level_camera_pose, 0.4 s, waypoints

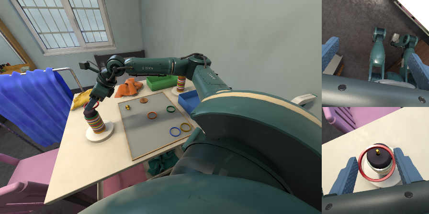R -302 288 361, -69 71 -14, -20 0 98, 57. L -390 147 -48, 0 100 0, 65 0 76, 110. Base. Head -50 41. Camera 491, 0 65 76, 100 0 0
R425572340431571486480500598057 L402537238500600500565500576110 B500500500 E500500

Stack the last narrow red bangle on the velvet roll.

R418572340430571489483499599051
